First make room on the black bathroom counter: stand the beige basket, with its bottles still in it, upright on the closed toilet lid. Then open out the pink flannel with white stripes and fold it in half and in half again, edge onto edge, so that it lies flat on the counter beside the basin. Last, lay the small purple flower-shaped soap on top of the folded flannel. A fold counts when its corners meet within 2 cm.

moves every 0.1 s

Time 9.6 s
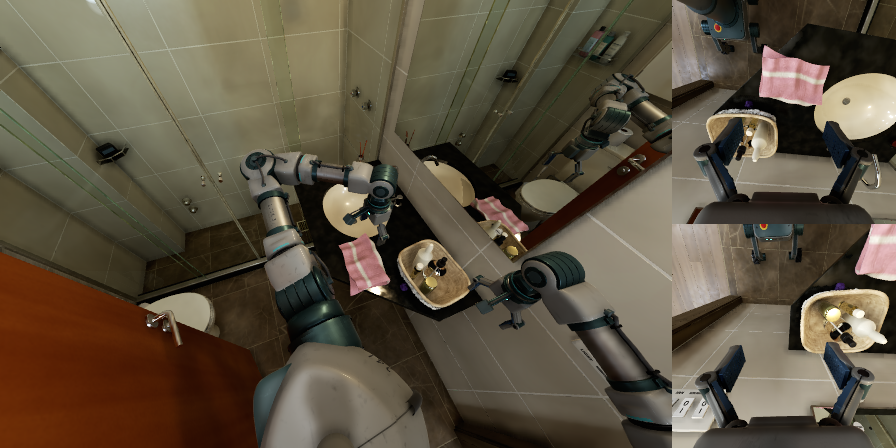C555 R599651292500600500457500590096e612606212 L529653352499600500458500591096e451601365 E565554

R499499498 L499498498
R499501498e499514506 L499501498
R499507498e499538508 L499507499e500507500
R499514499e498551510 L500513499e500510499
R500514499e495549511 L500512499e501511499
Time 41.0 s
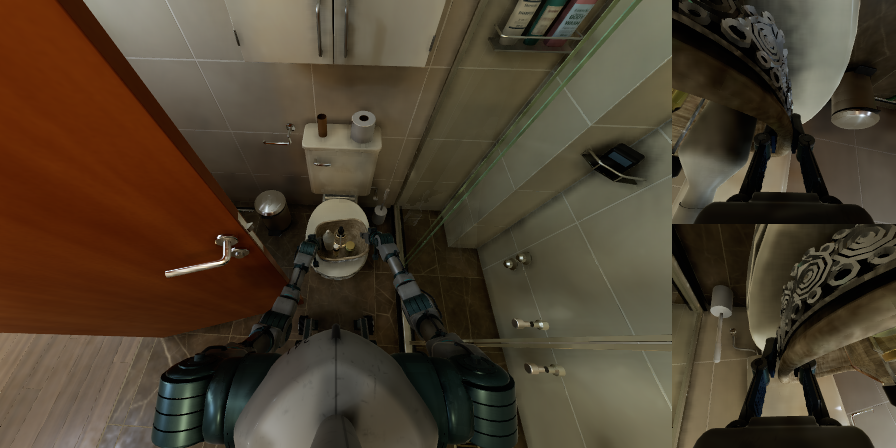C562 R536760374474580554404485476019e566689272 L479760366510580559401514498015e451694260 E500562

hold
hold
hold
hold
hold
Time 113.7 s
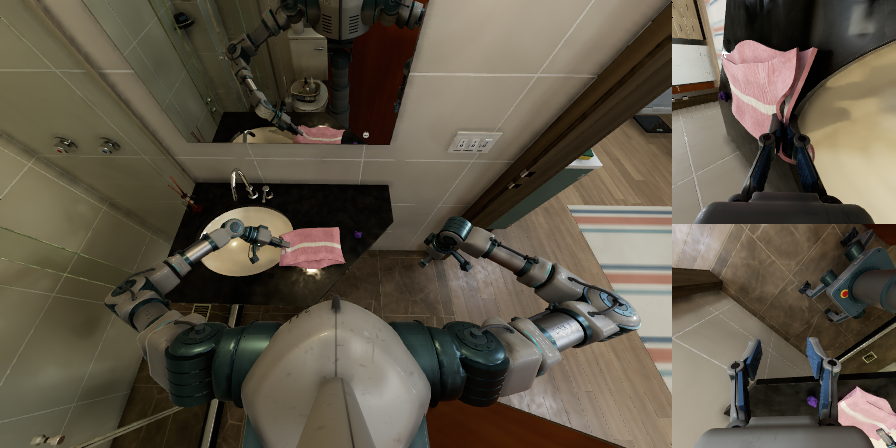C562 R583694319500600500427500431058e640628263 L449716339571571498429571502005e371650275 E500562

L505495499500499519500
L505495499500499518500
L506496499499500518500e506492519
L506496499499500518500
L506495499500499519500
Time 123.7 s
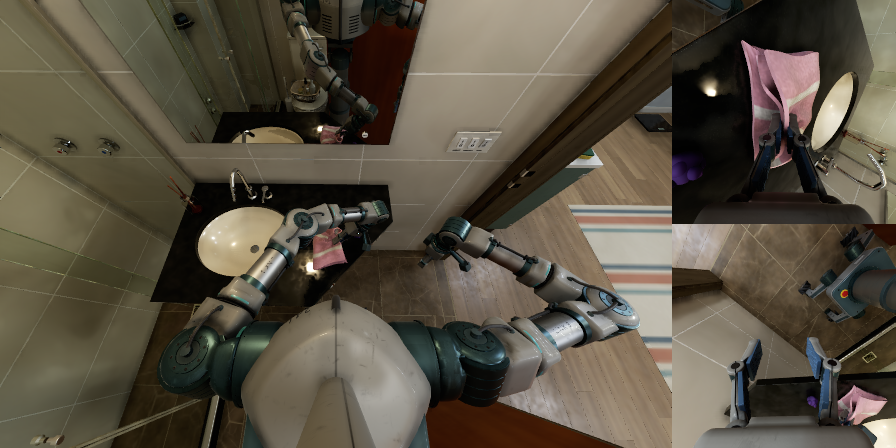C562 R582694318500600500427500431058e639629263 L501711342432571482431429483005e473637318 E500562

hold
hold
hold
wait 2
L499503498503501501500
L499506497504502501500
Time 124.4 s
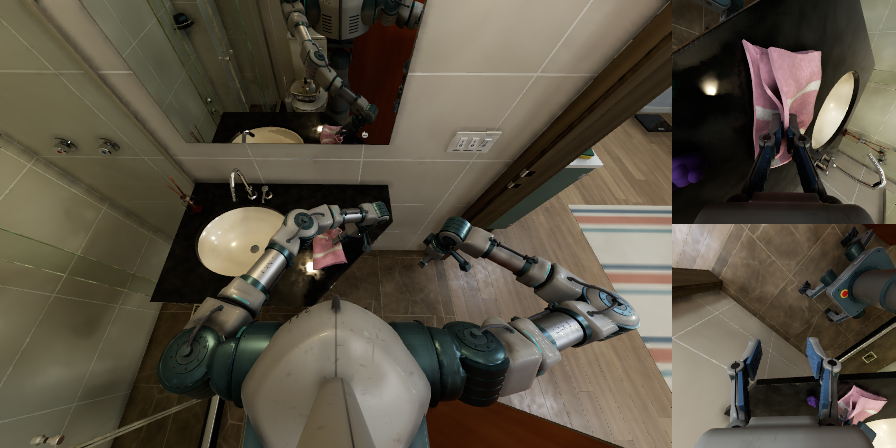C562 R582694318500600500427500431058e639629263 L501712342431571484432429482005e473638318 E500562

L500504497503501501500
hold
hold
hold
L498499499500500500517
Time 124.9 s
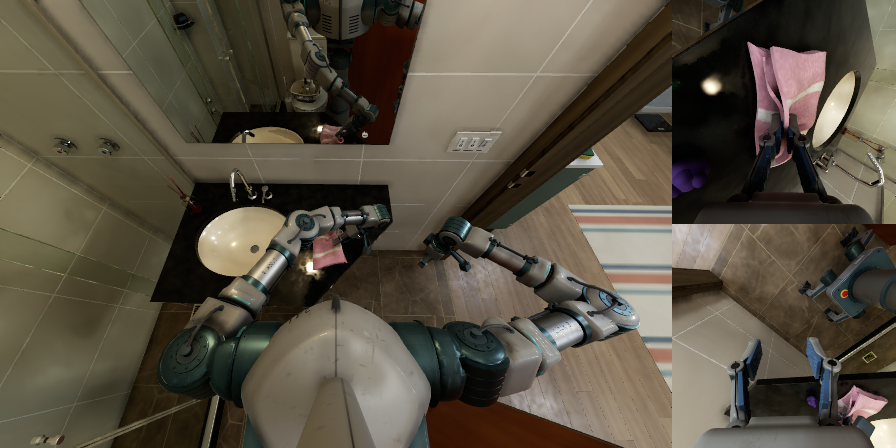C562 R582694318500600500427500431058e639629263 L501713342431571486432429481006e474638318 E500562

hold
hold
hold
hold
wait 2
L506493500
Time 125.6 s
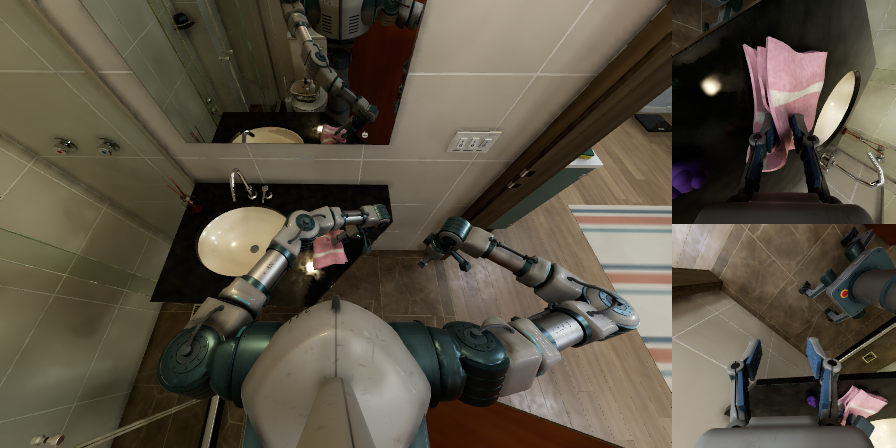C562 R582694318500600500427500431058e639629263 L501713342430570486432429481022e474639318 E500562

L514485501
L516472502
L511461502500501498504e505476505
L498462501501502493500e478467517
L485469500502502488508
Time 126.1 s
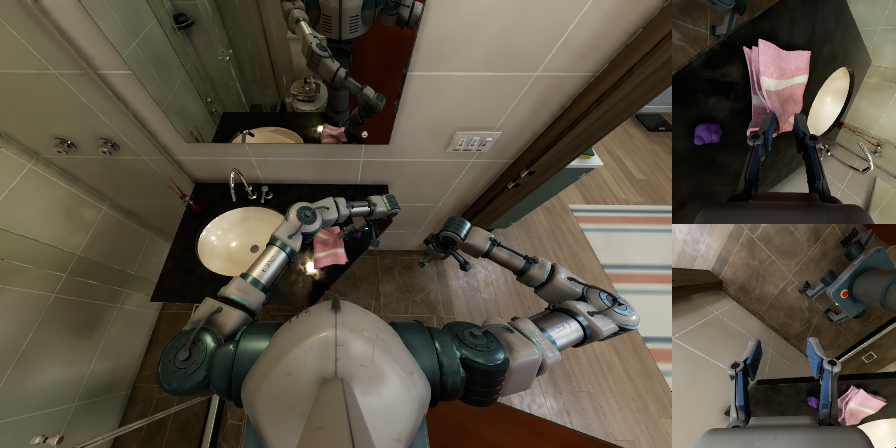C562 R581694318499600500427500431058e638629263 L506699344433574487429432482026e473628321 E500562

L477478500502502484500
L473486499502502482505
L473489499502502482500
L474490499502502483504
L475491500503502483500
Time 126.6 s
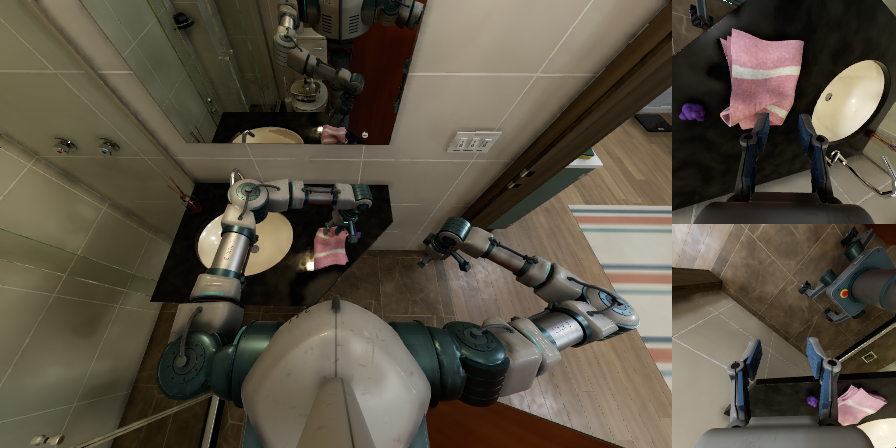C562 R582694318500600500427500431058e639629263 L494691344460591494410459484040e441618328 E500562

L476494501503502483504e447493496
L477499503502502483500
L478503504502502482505
L478506506502501482500
L478508506502501483504
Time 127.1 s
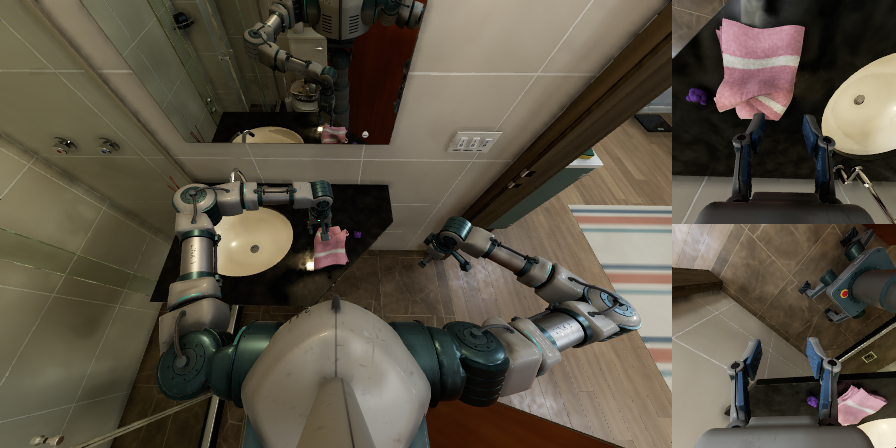C562 R582694318499600500427500431058e639628263 L483692346493600499401492486049e411618323 E500562

L479508507503501483500
L480508507503500482504
L479509506503500482500
L480508506503501483500e469510477
L484506505502501487500e477508481
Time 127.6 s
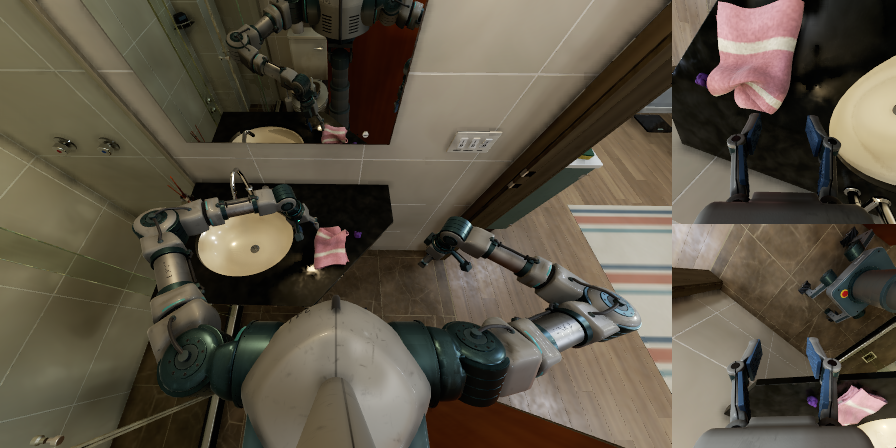C562 R583694318500600500427500431058e640628262 L472697350526597503404526489058e390625310 E500562

L488504504501501491500e486508487
L494501502501500495500e493505493
L498499500501500498503e498501498
L499499499500500500500
hold
